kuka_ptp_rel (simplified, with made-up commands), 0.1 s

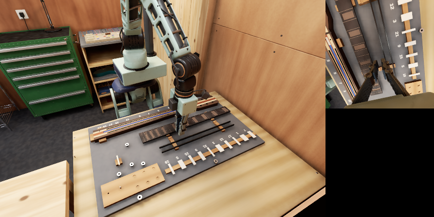R joints 15 35 20 107 -17 42 -72, 503 11 68, -1 0 -100, 100 -5 -1, 13. Torso joints 397. Base. Camera 879 -261 561, -69 35 -64, 46 89 -1

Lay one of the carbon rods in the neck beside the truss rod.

PTP_REL {A1 -0.36, A2 0.96, A3 -0.15, A4 -1.01, A5 -0.23, A6 0.07, A7 0.21}
